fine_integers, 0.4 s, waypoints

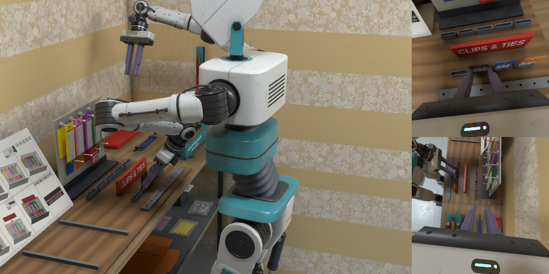R 598 -206 1166, -2 41 -91, 100 3 0, 26. L 368 66 847, 54 8 -84, 14 -99 0, 42. Base. Camera -508 1488 1623, 39 -85 -34, -91 -42 1
59785,-20569,116600,-19548,-20186,-4124,2585,36831,6636,84679,-29658,-2000,-8779,4237,0,0,0

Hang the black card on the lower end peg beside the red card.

59784,-20585,116598,-19548,-20186,-4126,2585,36833,6636,84875,-29665,-1998,-8777,3943,0,5,4
